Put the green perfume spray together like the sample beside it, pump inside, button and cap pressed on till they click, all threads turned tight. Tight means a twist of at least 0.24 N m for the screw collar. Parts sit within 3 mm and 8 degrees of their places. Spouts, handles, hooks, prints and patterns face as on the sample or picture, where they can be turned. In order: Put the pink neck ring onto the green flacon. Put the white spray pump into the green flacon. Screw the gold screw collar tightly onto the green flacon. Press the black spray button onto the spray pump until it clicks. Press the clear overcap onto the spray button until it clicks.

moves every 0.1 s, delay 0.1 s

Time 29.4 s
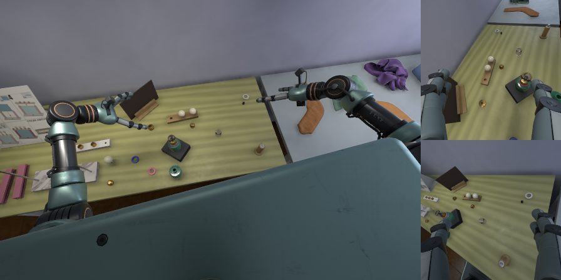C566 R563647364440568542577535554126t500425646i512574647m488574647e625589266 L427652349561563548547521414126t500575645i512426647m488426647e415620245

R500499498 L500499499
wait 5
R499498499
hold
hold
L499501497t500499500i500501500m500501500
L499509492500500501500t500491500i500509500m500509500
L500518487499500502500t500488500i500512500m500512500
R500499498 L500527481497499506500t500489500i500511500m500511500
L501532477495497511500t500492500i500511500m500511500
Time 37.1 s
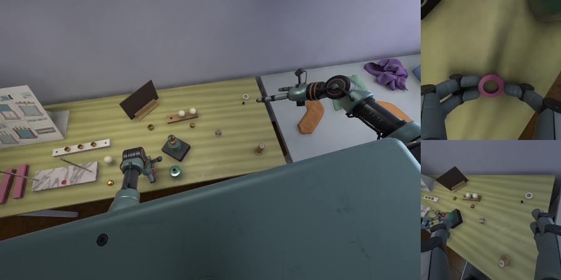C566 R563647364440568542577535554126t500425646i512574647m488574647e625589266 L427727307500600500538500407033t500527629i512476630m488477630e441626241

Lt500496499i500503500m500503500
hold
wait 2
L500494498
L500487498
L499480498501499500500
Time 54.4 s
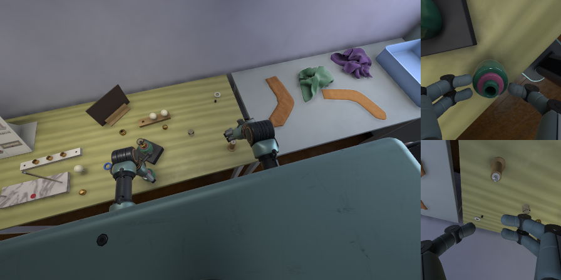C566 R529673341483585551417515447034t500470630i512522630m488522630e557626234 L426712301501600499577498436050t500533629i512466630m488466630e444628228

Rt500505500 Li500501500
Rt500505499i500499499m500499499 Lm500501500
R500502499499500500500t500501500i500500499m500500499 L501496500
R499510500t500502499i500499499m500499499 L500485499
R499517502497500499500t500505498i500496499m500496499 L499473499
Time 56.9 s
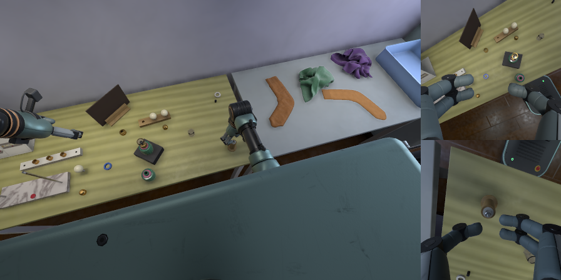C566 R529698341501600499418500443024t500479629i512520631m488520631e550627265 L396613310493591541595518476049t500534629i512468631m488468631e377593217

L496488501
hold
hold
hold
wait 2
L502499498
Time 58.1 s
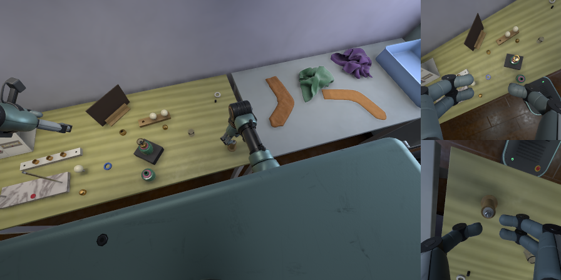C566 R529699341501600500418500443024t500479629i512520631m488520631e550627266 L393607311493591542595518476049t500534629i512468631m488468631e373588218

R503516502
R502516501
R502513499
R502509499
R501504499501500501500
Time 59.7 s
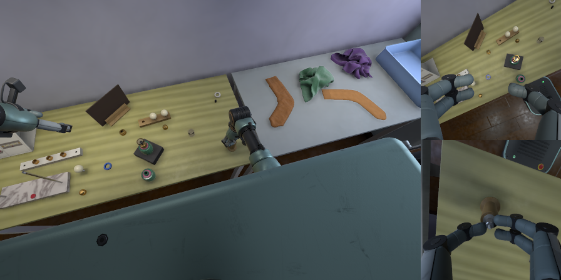C566 R530707341500600500418500443008t500486630i512511631m488511631e551627268 L393607311493591542595518476049t500534629i512468631m488468631e373588218

Rt500499500i500500499m500495500
Rt500500499i500499499m500500499
Rt500502498i500497498m500500499
Rm500500499
R501499500
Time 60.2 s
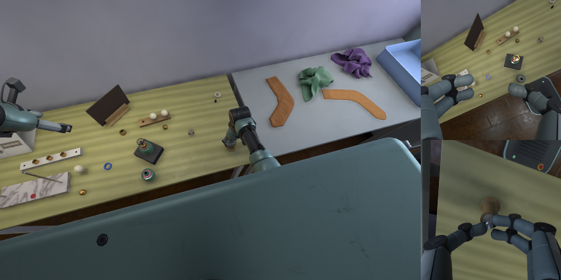C566 R530707341500600500418500443004t500487629i512510631m488507630e551627268 L393607311493591542595518476049t500534629i512468631m488468631e373588218

hold
hold
hold
hold
R501490499
R501480499
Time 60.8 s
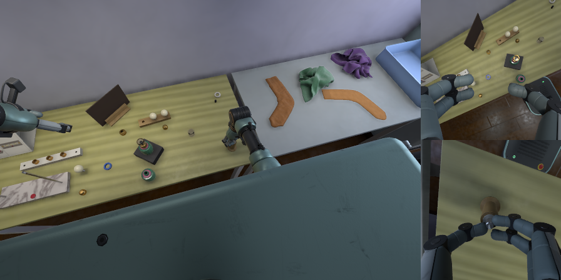C566 R530707341500600500418500443004t500487629i512510631m488507630e551626268 L393607311493591542595518476049t500534629i512468631m488468631e373588218

R501469499
R501462498
R501457496
R502457490
R506469479
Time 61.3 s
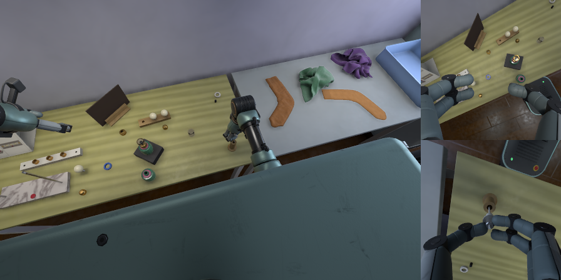C566 R530685340500600501418500443004t500487629i512510631m488507630e551627262 L393607311493591542595518476049t500534629i512468631m488468631e373588218

R510482470500499500500
R511489470 L501498498
R510491476499501500500
R506494487
hold
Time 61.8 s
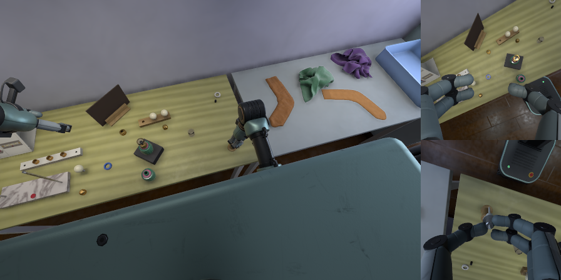C566 R534679328500600500418500443004t500487629i512510631m488507630e553628252 L393607311493591542595518476049t500534629i512468631m488468631e373587219

R501500500
hold
hold
hold
hold
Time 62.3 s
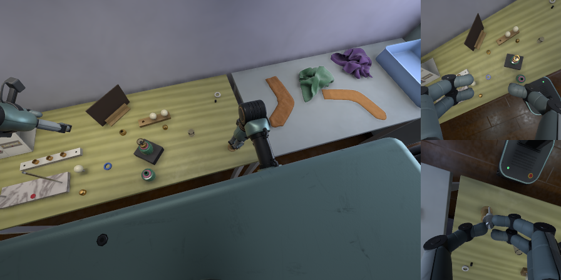C566 R534679327500600500418500443004t500487629i512510631m488507630e554628250 L393607311493591542595518476049t500534629i512468631m488468631e373587218

R502500499
hold
hold
hold
hold
B500502501
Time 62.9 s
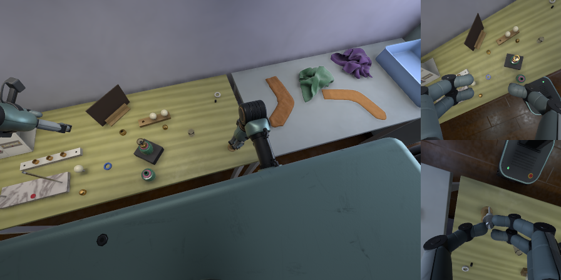C566 R534679327500600500418500443004t500487629i512510631m488507630e554628250 L393607311493591542595518476049t500534629i512468631m488468631e373587218

B501509502
B502519505
B503530507
B504540510
B505548512
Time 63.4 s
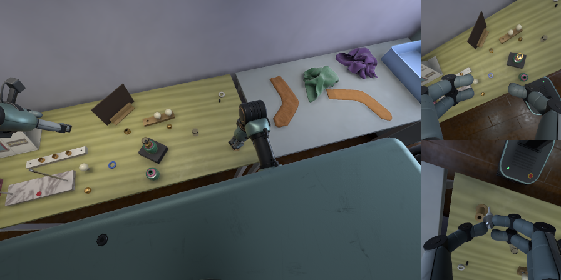C566 R533679327499600500418499443004t500487629i512510631m488507630e551628250 L392607311493591542595518476049t500534629i512468631m488468631e370588218

B506555514
B506559515
B506562516
B506565517
B506567517
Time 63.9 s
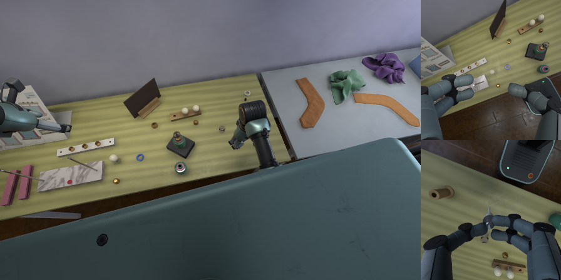C566 R535679327500600500418500443004t500487629i512510631m488507630e554628250 L393607311494591542595518476049t500534629i512468631m488468631e373587218

B506567517
B506564516
B506561516
B506556515
B505549513
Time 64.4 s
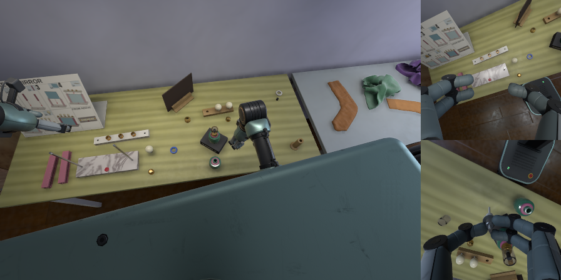C566 R535679327500600500418500443004t500487629i512510631m488507630e555628251 L394608311494591542596518476049t500534629i512468631m488468631e374587218

B504541510
B503534508
B502524506
B501514504
hold
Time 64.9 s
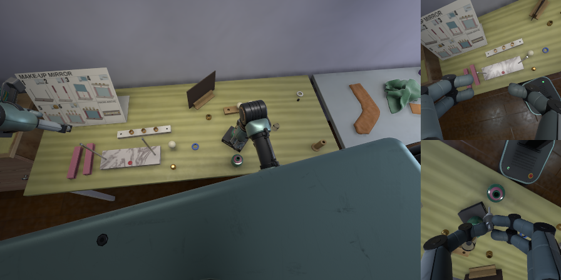C566 R536679327500600500418500443004t500487629i512510631m488507630e556628251 L394608311494591542596517476049t500534629i512468631m488468631e375588219

hold
R505503493500501501500 B500500500
R505506486501502502500
R502508485502502503500
R501508490503502503500
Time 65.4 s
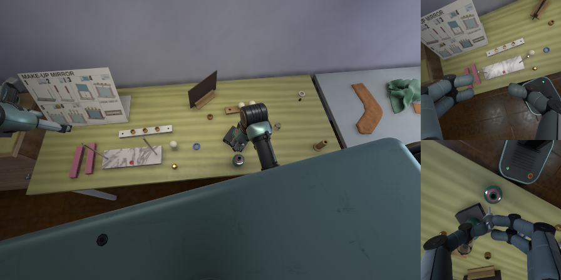C566 R535681323498600501417499445004t500487629i512510631m488507630e556628245 L393607311493591542595518476049t500534629i512468631m488468631e372587218

R502510495503502502500
R503511498
R503508499500500501500
hold
hold
